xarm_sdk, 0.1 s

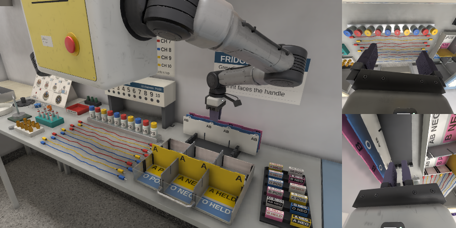R 488 -126 175, -1 0 -100, -100 -6 1, 16. L 393 369 310, 6 -6 -100, -6 -100 5, 94. Base. Camera -354 -528 609, 72 56 -41, 61 -79 -1
right.set_servo_cartesian([487.7, -125.6, 175.1, 179.7, 0.1, -86.6])
right.set_gripper_position(141)
left.set_servo_cartesian([393.3, 368.6, 310.1, 176.9, -3.5, -3.3])
left.set_gripper_position(850)
base.move(0.0, 0.0, 0.0)

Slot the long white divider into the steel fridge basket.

right.set_servo_cartesian([530.1, -118.6, 166.1, 180.1, 0.1, -86.7])
left.set_servo_cartesian([393.1, 368.8, 310.0, 176.9, -3.4, -3.3])
base.move(0.0, 0.1, 0.0)
